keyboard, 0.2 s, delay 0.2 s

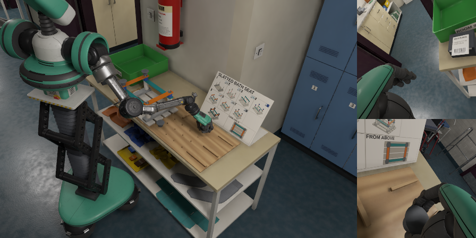R 168 1128 1239, 2 100 0, 95 -2 -30, 29, tips 14 23 124, 24 69 125, 6 65 124, -10 43 56, -22 42 51. L -822 889 1699, 0 100 -1, -34 0 -94, 96, tips 15 12 123, 21 -106 124, 4 -106 125, -13 -107 122, -28 -104 102. Base. Camera 1220, 1 65 76, 100 -2 0

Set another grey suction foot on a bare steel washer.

R> a26 r16 w35 q7 x15
